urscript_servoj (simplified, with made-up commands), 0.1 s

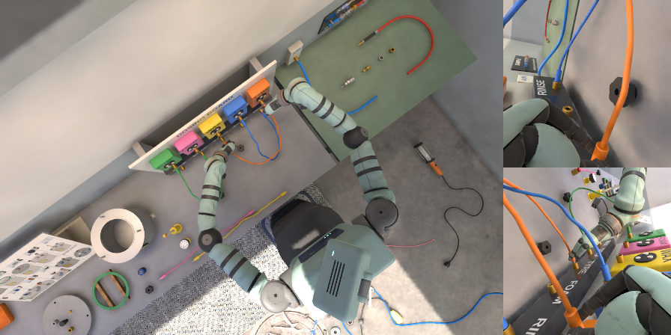R joints 68 40 -28 64 111 -89 -52, 653 -175 194, 42 3 -91, -6 100 0, 4, tips 12 28 104, 13 50 107, 5 38 52. L joints 77 35 -76 63 108 -36 -57, 652 54 61, 50 1 -86, -2 100 0, 4, tips 12 -27 105, 13 -49 106, 5 -38 52. Torso joints 245. Base. Camera 421 56 1323, 6 -3 -100, -60 -80 -1
right: servoj([1.1791, 0.6951, -0.4938, 1.1234, 1.9401, -1.5592, -0.9025])
right: rq_move(244)
right: set_thumb([0.012, 0.028, 0.104])
right: set_index([0.013, 0.050, 0.107])
right: set_middle([0.005, 0.038, 0.052])
left: servoj([1.3356, 0.6193, -1.3263, 1.1076, 1.8775, -0.6281, -1.0017])
left: rq_move(242)
left: set_thumb([0.012, -0.027, 0.105])
left: set_index([0.013, -0.049, 0.106])
left: set_middle([0.005, -0.038, 0.052])
set_torso([0.245])
set_base([0.000, 0.000, 0.0000])

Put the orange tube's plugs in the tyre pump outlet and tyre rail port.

right: servoj([1.1552, 0.7104, -0.4928, 1.1736, 1.9368, -1.5526, -0.8806])
right: rq_move(236)
right: set_thumb([0.012, 0.027, 0.104])
right: set_index([0.013, 0.052, 0.106])
right: set_middle([0.005, 0.038, 0.053])
left: servoj([1.3339, 0.6370, -1.3423, 1.1470, 1.8477, -0.6079, -0.9692])
left: rq_move(234)
left: set_thumb([0.013, -0.026, 0.105])
left: set_index([0.013, -0.051, 0.106])
